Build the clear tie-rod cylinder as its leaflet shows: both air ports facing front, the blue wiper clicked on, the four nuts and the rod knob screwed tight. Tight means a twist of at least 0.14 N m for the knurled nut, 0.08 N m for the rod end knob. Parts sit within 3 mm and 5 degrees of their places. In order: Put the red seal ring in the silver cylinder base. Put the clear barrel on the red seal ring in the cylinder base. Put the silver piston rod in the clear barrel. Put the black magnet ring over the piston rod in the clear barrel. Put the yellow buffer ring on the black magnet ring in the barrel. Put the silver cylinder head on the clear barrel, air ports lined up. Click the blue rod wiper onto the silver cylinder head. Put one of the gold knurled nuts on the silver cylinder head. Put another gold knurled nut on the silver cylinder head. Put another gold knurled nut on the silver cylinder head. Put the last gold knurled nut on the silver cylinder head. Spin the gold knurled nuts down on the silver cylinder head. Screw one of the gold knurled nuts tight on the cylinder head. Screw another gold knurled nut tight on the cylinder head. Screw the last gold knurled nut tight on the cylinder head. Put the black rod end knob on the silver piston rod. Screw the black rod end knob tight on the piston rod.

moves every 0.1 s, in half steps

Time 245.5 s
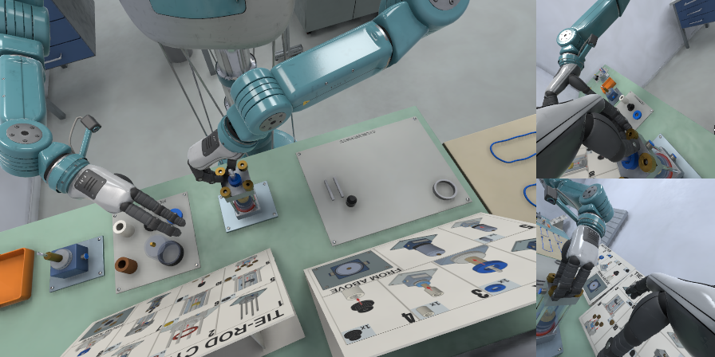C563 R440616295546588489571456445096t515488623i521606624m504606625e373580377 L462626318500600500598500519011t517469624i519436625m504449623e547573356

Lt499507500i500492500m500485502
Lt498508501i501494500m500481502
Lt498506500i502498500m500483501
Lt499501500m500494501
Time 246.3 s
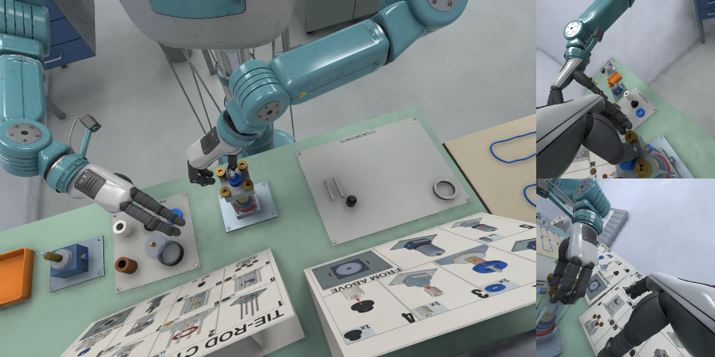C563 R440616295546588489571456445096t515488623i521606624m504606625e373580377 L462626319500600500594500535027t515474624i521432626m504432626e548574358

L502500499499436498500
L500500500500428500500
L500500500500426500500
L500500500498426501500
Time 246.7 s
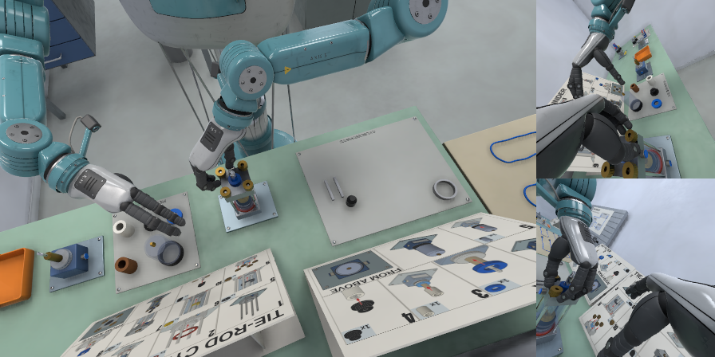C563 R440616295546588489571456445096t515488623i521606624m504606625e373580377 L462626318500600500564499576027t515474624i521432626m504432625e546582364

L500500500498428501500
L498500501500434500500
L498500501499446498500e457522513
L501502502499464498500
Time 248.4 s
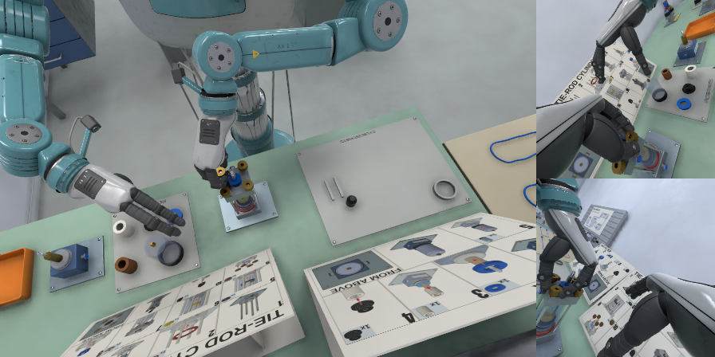C563 R440616295546588489571456445096t515488623i521606624m504606625e373580377 L462626319500600499521501598016t515472624i521440626m505442626e535590369

Lm500505500
Lm500505500
Lt501493499i499505499m500502499
Lt502482495i499512496m500505496
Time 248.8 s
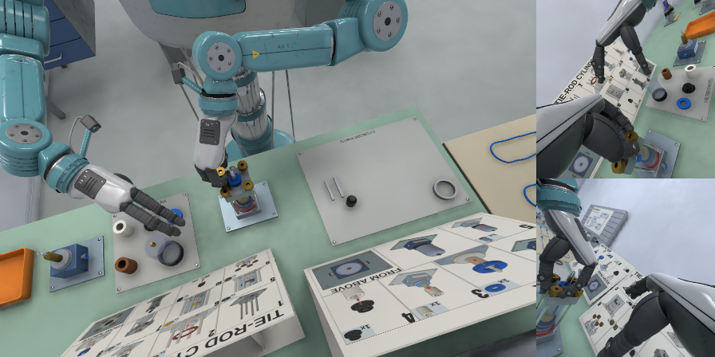C563 R440616295546588489571456445096t515488623i521606624m504606625e373580377 L462626319500600500521500598013t515470624i521440625m504444626e535590369

Lt503473490i499519493m500508495
Lt503473489i499520492m500510495
Lt503473489i498521491
hold
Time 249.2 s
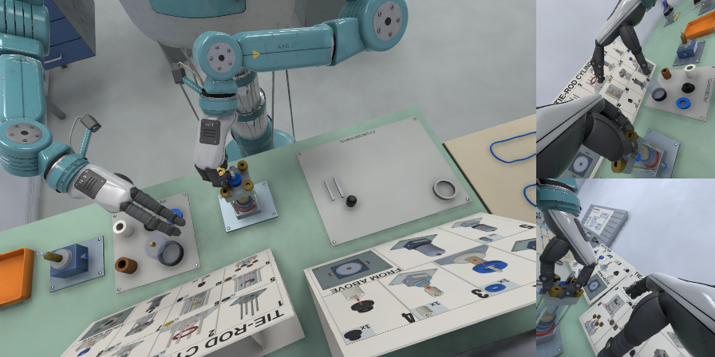C563 R440616295546588489571456445096t515488623i521606624m504606625e373580377 L462626319500600500521500598008t514467624i520440625m504447624e535590369

L500500500500508500500t504474489i498522491
L500500500500524500500m501507497
L500500500500536500500
L500500500502540499500
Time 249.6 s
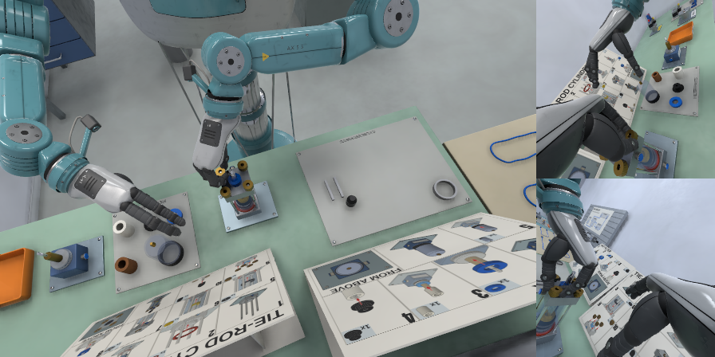C563 R440616295546588489571456445096t515488623i521606624m504606625e373580377 L462626319500600499538500592008t516467624i516440626m504448624e538588368

L500500500502540499500t502473489i504523490m501505498
L498500501500540500500
L498500501501540502500t497480493i503520492m500501500
L496500502501542502500t496479492
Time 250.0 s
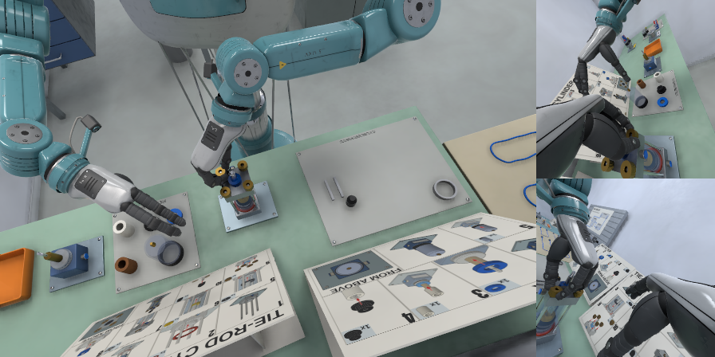C563 R440616295546588489571456445096t515488623i521606624m504606625e373580377 L462626318500600500563500578007t519467624i522439626m504449624e544583365

L496500502500536500500t496476490i498522490m500501499
L500500500500492500500t496475489i498523490
hold
Lt496475490i504524490
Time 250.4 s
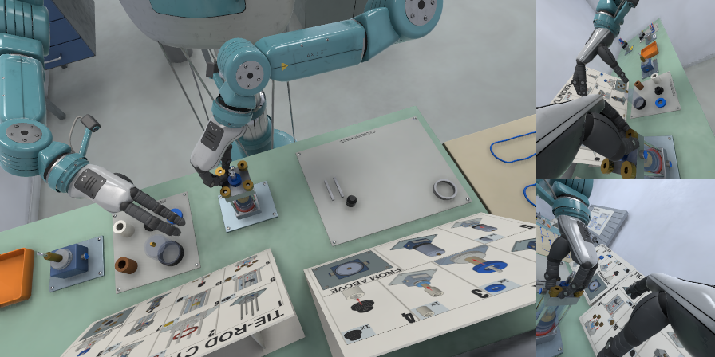C563 R439616295546588489571456445096t515488623i521606624m504606625e373580377 L462626318500600500563500578007t518466624i516439625m504449624e545583365

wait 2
Lt496481493i504520492m500501500
Lt499493498i502506498
Lt500501500i500499500m500499500
Lt500501500i499499500m500498500
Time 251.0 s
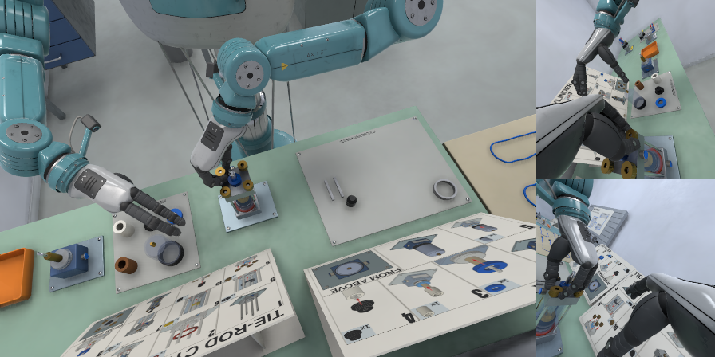C563 R440616295546588489571456445096t515488623i521606624m504606625e373580377 L462626318500600500563500578010t518468624i516438626m504448624e545583365

L500500500t499502500i499499500m500497500
Lt499502500i499498500m500497500
Lt499505499i499495499m500491500
Lt498507500i502494499m500487500
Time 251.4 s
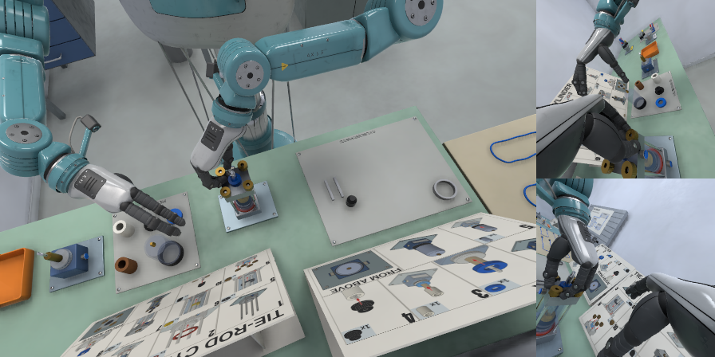C563 R440616295546588489571456445096t515488623i521606624m504606625e373580377 L462626318500600500563500578018t518472624i516434625m504442624e545583365

Lt498504500i502496499m500487501
Lt498501501i503499501
Li503500500
L500500500500492500500m500499501
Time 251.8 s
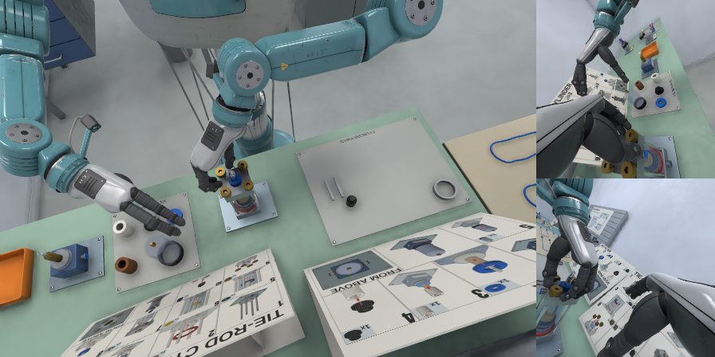C563 R440616295546588489571456445096t515488623i521606624m504606625e373580377 L462626318500600500563500578028t515475624i519432625m504432625e545583365

L500500500500482500500i502500500
L498500501500466500500
L499500503500456500500
L499500503500452500500
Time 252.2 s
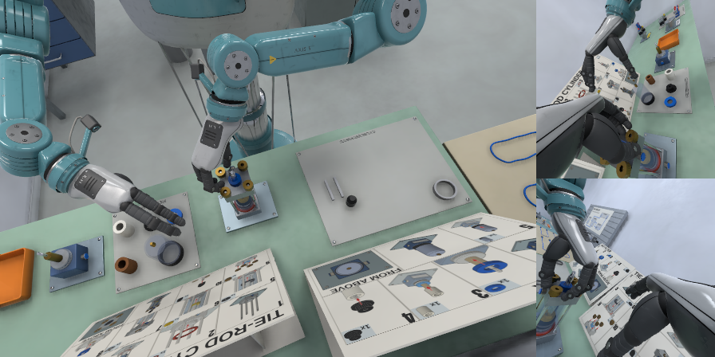C563 R440616295546588489571456445096t515488623i521606624m504606625e373580377 L462626319500600500541500591028t515474625i521432625m504432625e541586368

L501500502500456500500
L502502499500468500500
L504504500499480498500m500501500
L504504500499490498500
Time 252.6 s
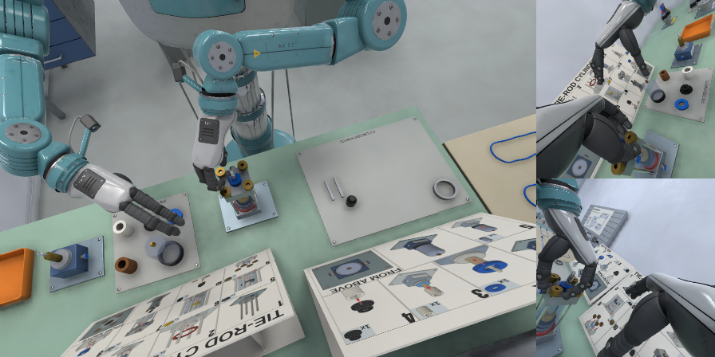C563 R439616295546588489571456445096t515488623i521606624m504606625e373580377 L461626319500600499522501598028t515474625i521432625m505432625e535590370

L506504499502496499500
L504506500502498499500
hold
Lm499500500
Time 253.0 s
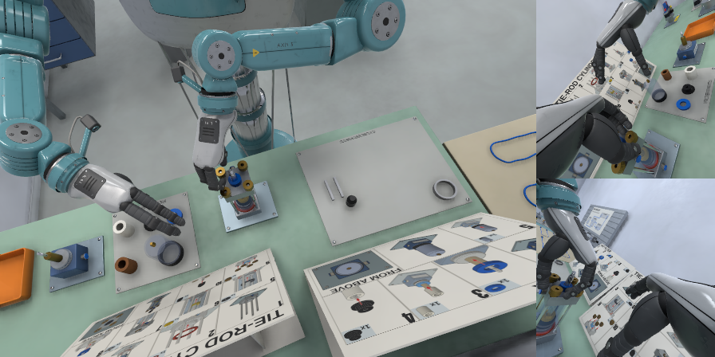C563 R439616295546588489571456445096t515488623i521606624m504606625e373580377 L462626319500600499521501598027t515474625i521432625m505432625e534590370

Lt500494500i500505500m499505500
hold
Li500505500
Lt500495500i500506500m500505500
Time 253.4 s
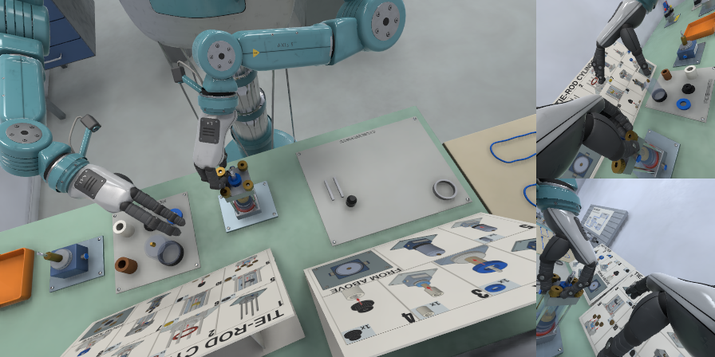C563 R440616295546588489571456445096t515488623i521606624m504606625e373580377 L462626319500600499521501598018t516470625i521437626m504437625e534590370

Lt499500500i500505500m500505500
L502504499i500501500m500505500
Lm500505500
Lm500505500
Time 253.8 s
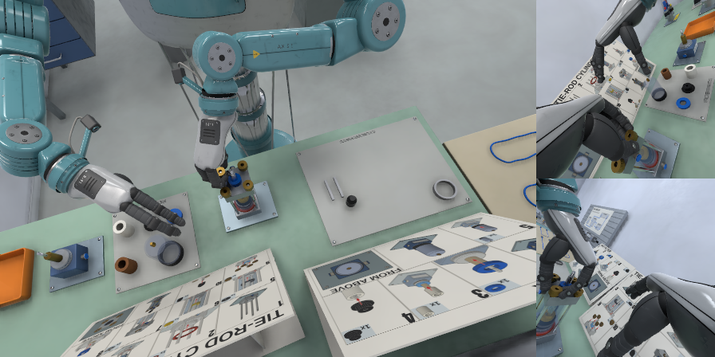C563 R440616295546588489571456445096t515488623i521606624m504606625e373580377 L462626319500600500521500598015t515470625i521438626m504442626e534590370

Lm500506500
Lt501493499i500505499m500502499
Lt502482494i500512496m500505496
Lt503472489i499518493m501508495
Lt503477491i499515494m500507496
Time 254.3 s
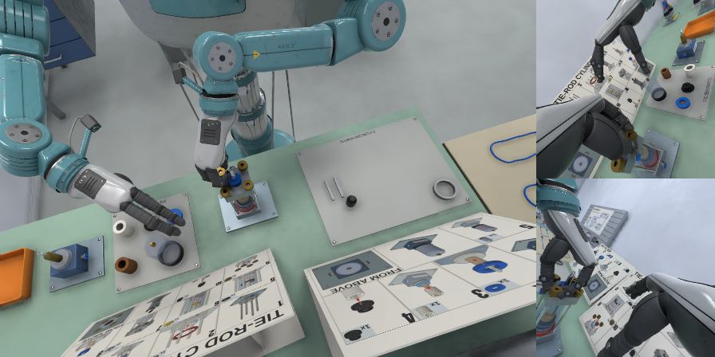C563 R440616295546588489571456445096t515488623i521606624m504606625e373580377 L462626319500600500521500598009t514466624i521439625m504445624e535590370

Lt504478492i499516494
Lt504480492
L502498499500502500500t504475490i498518493m501507497
L501500497500516500500t505472488i498520491
L499500498500532500500
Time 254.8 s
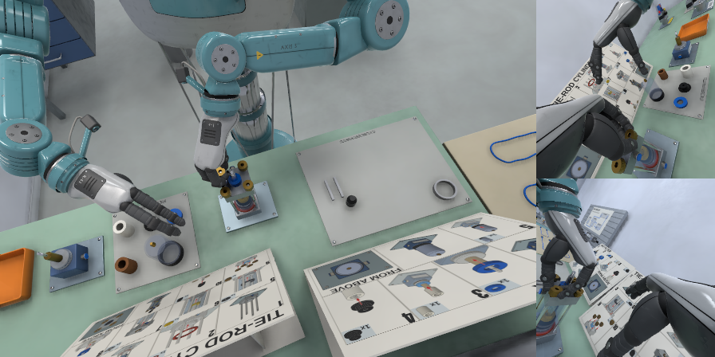C563 R440616295546588489571456445096t515488623i521606624m504606625e373580377 L462626319500600500528500596008t514466624i522440625m504447624e536590370

L499498498500540500500
L497498499500540500500t504475490i498518492m500503498e533474481
L497498499501540502500t503474489i497520492
L497498499501542502500t502472488i498521491m500502499
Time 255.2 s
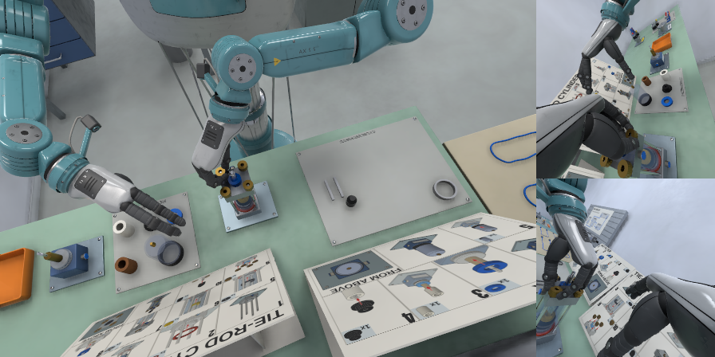C563 R440616295546588489571456445096t515488623i521606624m504606625e373580377 L462626319500600500554500584007t518466624i520439625m504449623e543585367

L497498499500542500500t501472488
L496498500500542500500t500473488m500501500
L496498500500542500500
L496498500501540502500
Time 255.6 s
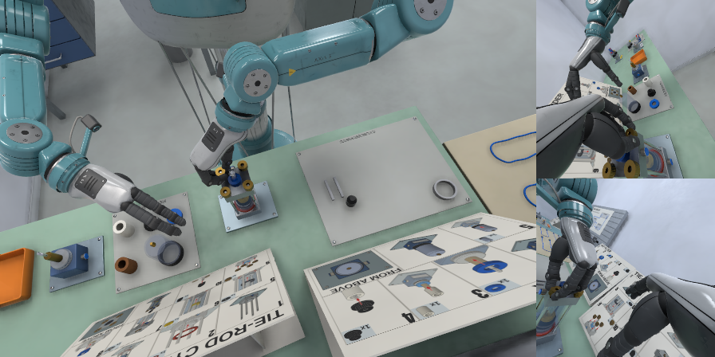C563 R440616295546588489571456445096t515488623i521606624m504606625e373580377 L462626319500600499577500564005t520465624i525440625m504450623e547580363

L495498498501540502500t497474488
L495498498500542500500
L496498500500542500500t495474489i495522490m500498501
L496498500500540500500
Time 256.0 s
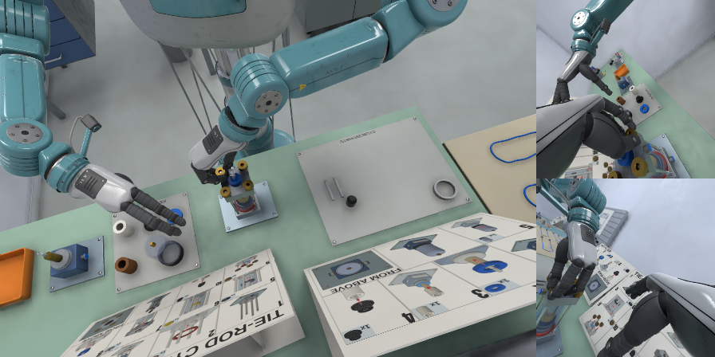C563 R440616295546588489571456445096t515488623i521606624m504606625e373580377 L462627318500600500592500540002t522464623i529442625m504451622e549575359

L496498500500532500500
L493496499500522500500t497476489i490512495m501502498
L493496499500516500500
L493496499501514502500i491514494
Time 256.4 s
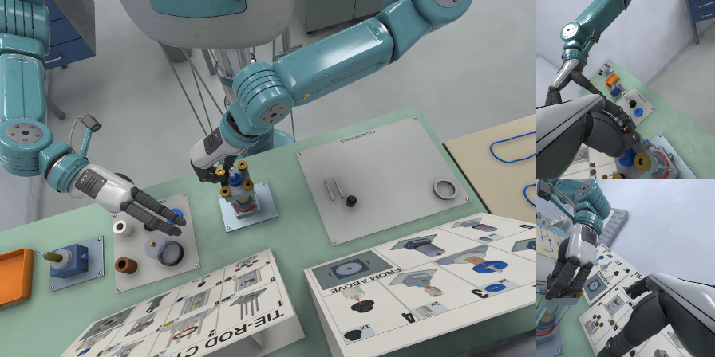C563 R440616295546588489571456445096t515488623i521606624m504606625e373580377 L463627318500600500597500525001t524461622i526438626m504451622e549573357

L493496499501514502500t495479490i494519492m501501499
L491496500500512500500
Lt493480491
L491496500500502500500
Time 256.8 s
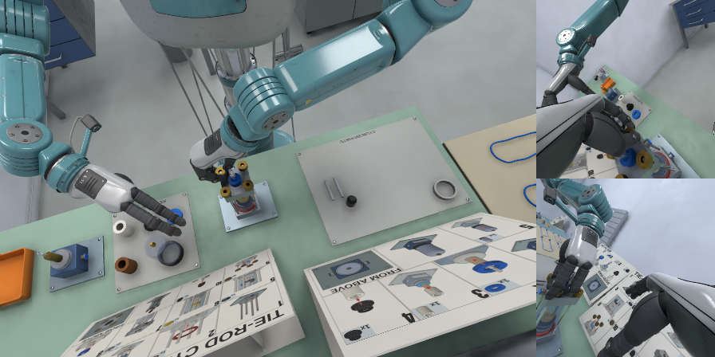C563 R440616295546588489571456445096t515488623i521606624m504606625e373580377 L463627318500600500598500519001t525460622i525438626m504452622e548572356

hold
hold
L498500501500500500500t491480491m500499500
hold
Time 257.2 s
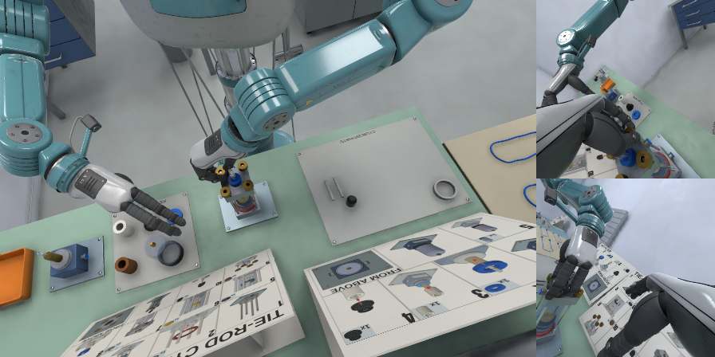C563 R440616295546588489571456445096t515488623i521606624m504606625e373580377 L463627318499600500598501518001t524460622i525437626m504451622e548572356

hold
hold
L500500500500500500500t490481491
hold
hold
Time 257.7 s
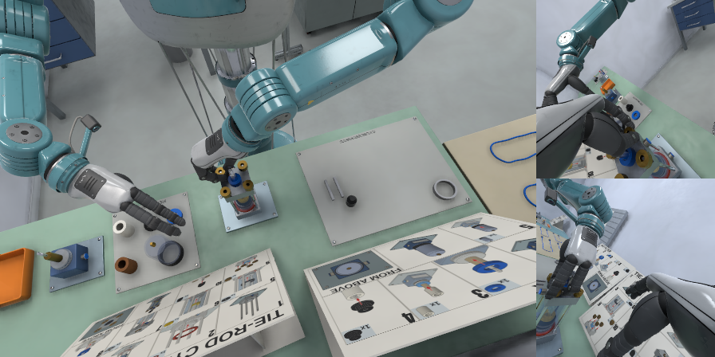C563 R440616295546588489571456445096t515488623i521606624m504606625e373580377 L463627319499600500599501517001t524459622i525437626m504451622e549572356

hold
L500500500500500500500t489482492m501500500
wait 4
Lt495491496i497512496
Lt499499500i500501500m501500500
Lt500501500i500499500m500499500
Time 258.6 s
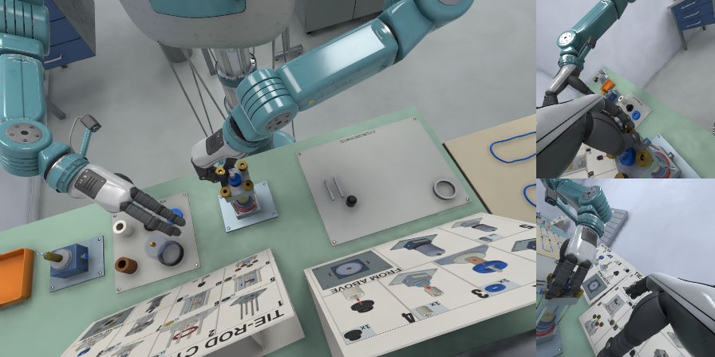C563 R440616295546588489571456445096t515488623i521606624m504606625e373580377 L463627318499600500599501517002t524460622i525435626m504450622e549572356

Lt499502500i500499500m500498500
Li499499499m499497500
Lt498502500i499499500m500496501
Lt495510501i499494499m499485502
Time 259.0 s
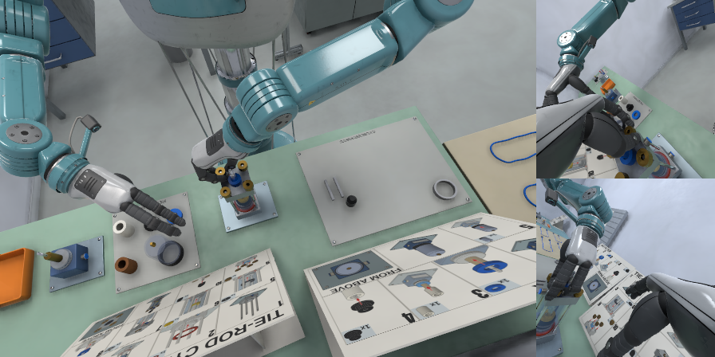C563 R440616295546588489571456445096t515488623i521606624m504606625e373580377 L463627318499600500599501517007t524462623i525432626m504449622e549572356

Lt492513501i497495499m499481503
Li496496498m500481502
Lt495505501i497501500m501488502
L497500499499494498500i498504500m501499501
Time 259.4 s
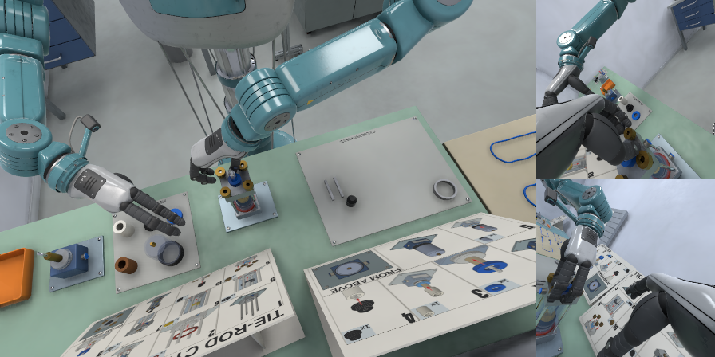C563 R439616295546588489571456445096t515488623i521606624m504606625e373580377 L463626319499600500599501517030t517473624i522428625m503428625e549572356

L495498498501480497500t498502501m501504500
L493498499502464499500i500503500
L496498500500448500500
L498500501499438498500m500501500
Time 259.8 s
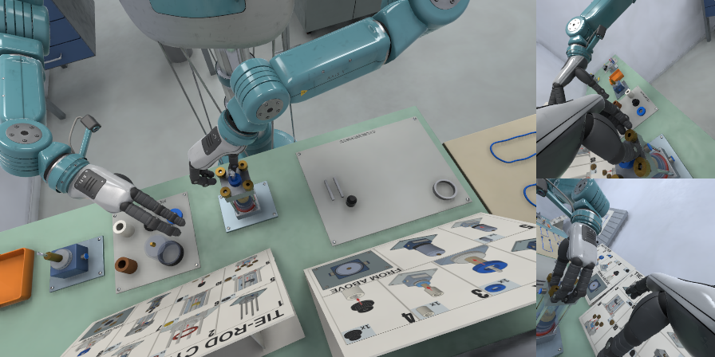C563 R440616295546588489571456445096t515488623i521606624m504606625e373580377 L462626318500600500592500540028t515475625i521432625m504432625e549574359

L500500500500430500500t500499500
L500500500498426501500
L500498500498426501500
L500498500500428500500
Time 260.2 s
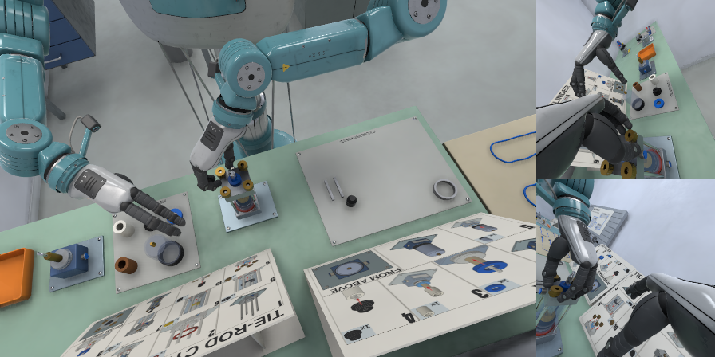C563 R440616295546588489571456445096t515488623i521606624m504606625e373580377 L462626319500600500561500580027t515474625i521432625m504432625e545583365

L500500500499434498500
L501502502499444498500
L501502502499462498500
L503502501499478498500
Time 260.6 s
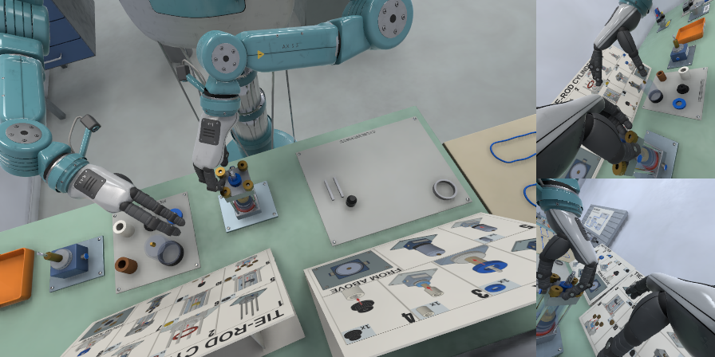C563 R439616295546588489571456445096t515488623i521606624m504606625e373580377 L462626319500600500525500597027t515474625i521432625m505432625e536589369

hold
L504504498502496499500
hold
Lm499500501
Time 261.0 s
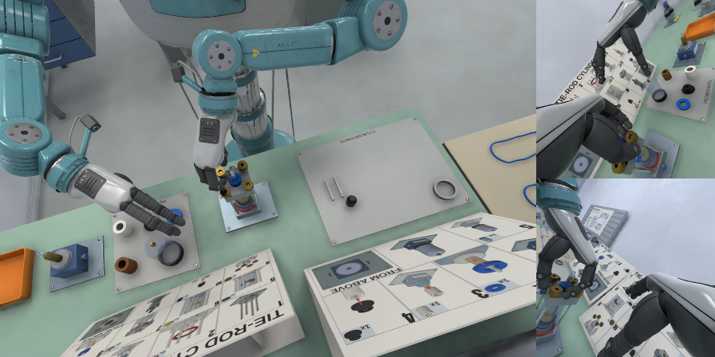C563 R439616295546588489571456445096t515488623i521606624m504606625e373580377 L462626319500600499521501598027t515474625i521432625m505433625e535590369

Lt500497500i500502500m499501501
Lt500494500i500505500m499504500
Lm500505500
Lt500495500i500505500m500506500
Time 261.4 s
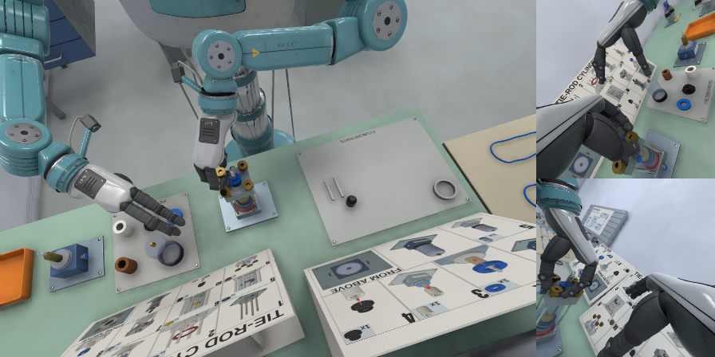C563 R440616295546588489571456445096t515488623i521606624m504606625e373580377 L462625319500600499520501598019t515470625i521436625m504436625e535590369

Lt500500499i500505500m500505500
Li500505500m500505500
Lt500501500i500501500m500505500
Lm500506500
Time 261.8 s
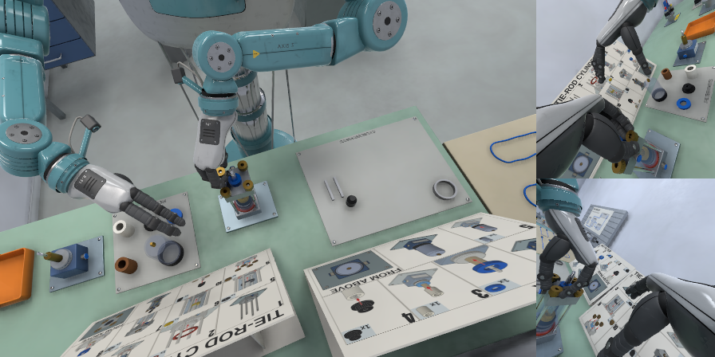C563 R440616295546588489571456445096t515488623i521606624m504606625e373580377 L462626319500600500520500598016t515471624i522439626m504442626e535590369

Lm500506499
Lm500506500
Lt500495499i499504499m500502499
Lt501483495i499511496m500505497
Lt502473490i499518493m500508495
Lt503473489i499518493m500509495
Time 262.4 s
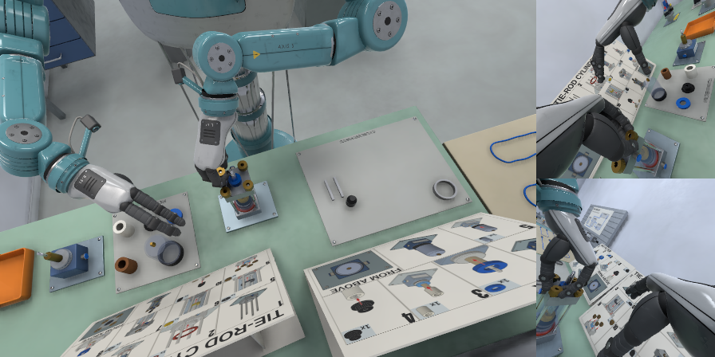C563 R440616295546588489571456445096t515488623i521606624m504606625e373580377 L462626319500600500521500598009t514467624i522440625m504446625e535590369

Lt504474489i499519492
Lt505473489i498520492m501508496
L502500499500508500500
L500500500500522500500t506474489
L500500500500534500500t506476490i498519492m500506497
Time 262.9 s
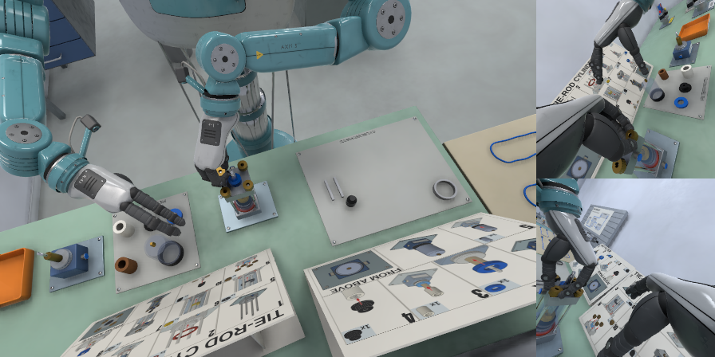C563 R440616295546588489571456445096t515488623i521606624m504606625e373580377 L462626319500600500528500596007t514466624i521440625m505448624e537589369

L500500500500540500500t505479492i499517493m500504498
L500500500500542500500t504482494i499515494m500502499
L500500500500542500500t502482494e530472480
L498500501501540502500i499516494
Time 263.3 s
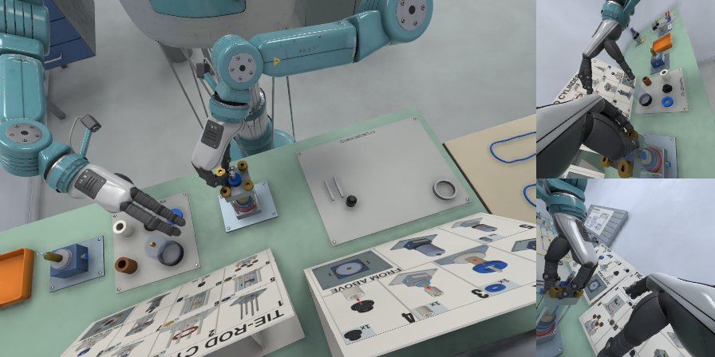C563 R440616295546588489571456445096t515488623i521606624m504606625e373580377 L462626318500600499554500584007t518466624i520439626m504449624e543584366

L498500501503540501500t500479492i500519493
L498500501502540499500t499476490i500521491m500502499
L496500502500542500500t499474489i499523490
L496500502500536500500t498474489
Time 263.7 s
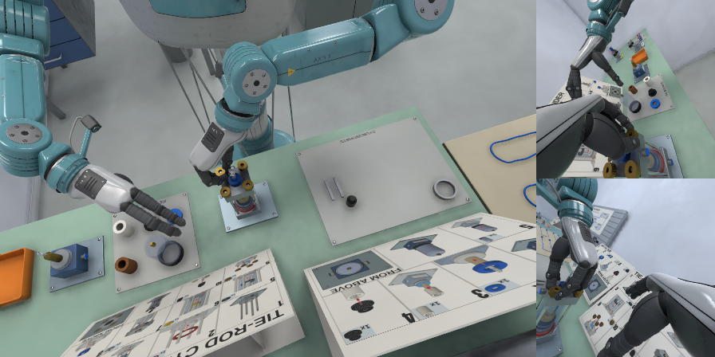C563 R440616295546588489571456445096t515488623i521606624m504606625e373580377 L462626318501600500576500565006t520466624i520438626m504451623e547579362

L498500501501526502500t497474489
L498500501501518502500t496475489i503524490
L498498501500514500500t495475489m500499500
L498498501500514500500
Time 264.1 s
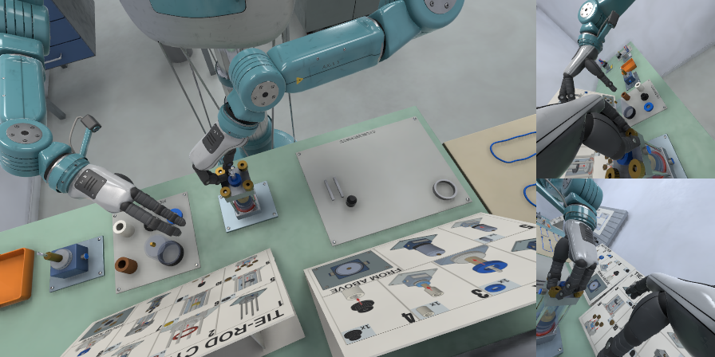C563 R440616295546588489571456445096t515488623i521606624m504606625e373580377 L462626318500600500585500553005t521465623i516438625m504452623e549576361

L498500501500514500500
L498500501500514500500t493476489i504525489m500498501
L498498501500514500500
L498498501502514499500t491476490
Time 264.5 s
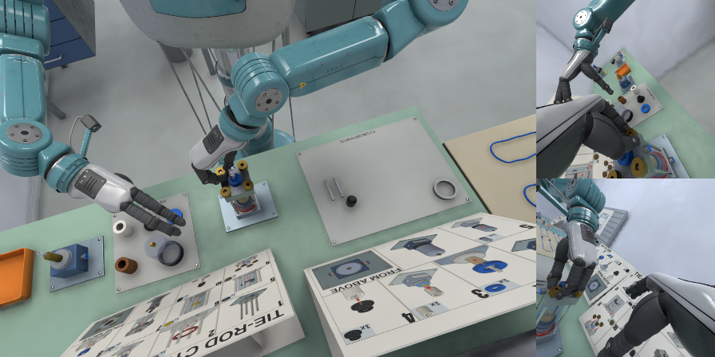C563 R440616295546588489571456445096t515488623i521606624m504606625e373580377 L462626318500600500590501545005t521465623i515438625m504451623e549575359

L498498501500514500500
L496498502499514498500t489476489
L496498502499516498500i504526488
L496498502500516500500
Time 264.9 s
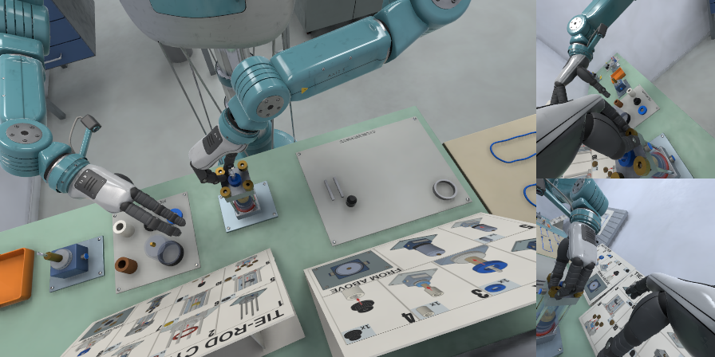C563 R440616295546588489571456445096t515488623i521606624m504606625e373580377 L462626318500600499593500536006t520465623i517437626m504451623e549573358

L496500502500514500500t489476489i502525489m500498501
L497498499500514500500t490476489i496521491
L497498499500516500500i492516494m501499501
L495498498500516500500t503476490m501505497
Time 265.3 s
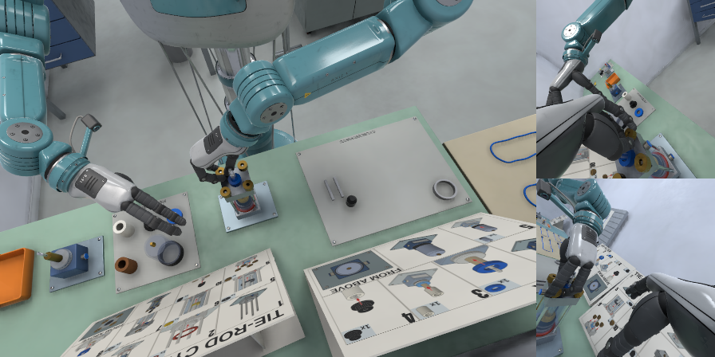C563 R440616295546588489571456445096t515488623i521606624m504606625e373580377 L463626319500600500597500526002t511461622i526440625m503448624e549572357

L492500497500514500500t507477490i493521492m502509496
L493500499502510499500t505477490i496526490m501508496
L494500501500506500500t504475489m501504498
hold
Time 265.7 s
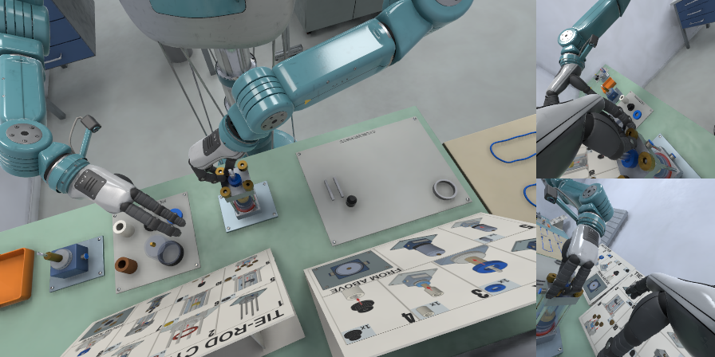C563 R440616295546588489571456445096t515488623i521606624m504606625e373580377 L462626318500600500598500519002t515463623i529441626m504453623e548571356

Lt502474488i491519492m501502499
Lt504475489m501505497
L497500499
Li493522491
